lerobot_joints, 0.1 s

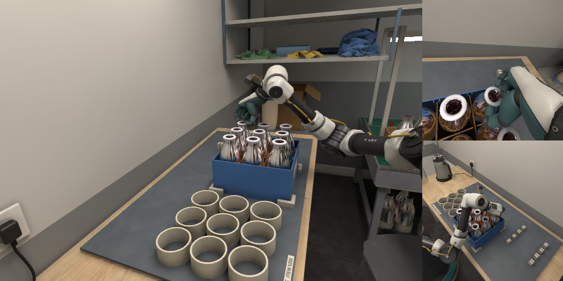R joints 43 64 104 48 -101 59, 493 -534 1103, 22 19 -96, 65 -76 0, 29, tips 16 17 107, 16 77 107, 7 43 74, -10 41 66, -22 39 59. Torso joints 273. Base. Camera 408 422 1409, 20 -91 -36, -98 -20 -5
{"j1.pos": 43.4, "j2.pos": 64.4, "j3.pos": 104.2, "j4.pos": 47.8, "j5.pos": -100.8, "j6.pos": 59.1, "grip.pos": 30, "thumb_x.pos": 15.9, "thumb_y.pos": 16.6, "thumb_z.pos": 106.7, "index_x.pos": 16.1, "index_y.pos": 77.4, "index_z.pos": 107.5, "middle_x.pos": 6.6, "middle_y.pos": 43.3, "middle_z.pos": 74.0, "ring_x.pos": -10.0, "ring_y.pos": 40.5, "ring_z.pos": 66.0, "little_x.pos": -21.8, "little_y.pos": 39.2, "little_z.pos": 59.2, "t1.pos": 273.1, "forward.pos": 0.0, "left.pos": 0.0, "turn_left.pos": 0.0}

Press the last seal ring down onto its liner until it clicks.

{"j1.pos": 46.7, "j2.pos": 62.1, "j3.pos": 102.9, "j4.pos": 45.9, "j5.pos": -103.4, "j6.pos": 56.9, "grip.pos": 32, "thumb_x.pos": 15.9, "thumb_y.pos": 15.1, "thumb_z.pos": 107.1, "index_x.pos": 15.5, "index_y.pos": 78.4, "index_z.pos": 107.5, "middle_x.pos": 6.6, "middle_y.pos": 43.3, "middle_z.pos": 73.5, "ring_x.pos": -10.0, "ring_y.pos": 40.6, "ring_z.pos": 66.2, "little_x.pos": -21.6, "little_y.pos": 39.2, "little_z.pos": 59.2, "t1.pos": 273.1, "forward.pos": 0.0, "left.pos": -0.1, "turn_left.pos": 0.0}
